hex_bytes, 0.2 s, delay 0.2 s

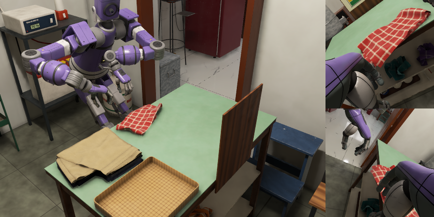R -331 865 1409, 11 99 5, 86 -12 50, 43, tips 14 18 124, 21 76 125, 4 76 125, -13 76 121. L -251 921 1619, -3 100 0, -81 -2 59, 32, tips 15 -23 125, 21 -71 125, 4 -70 125, -12 -71 122. Base. Camera 1766, -1 54 84, 100 2 0

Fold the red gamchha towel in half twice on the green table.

80C7DD8167637B291389D80080080080080080080080080080080080079A77883392786E8D7951800800800800800800800800800800800800800800800
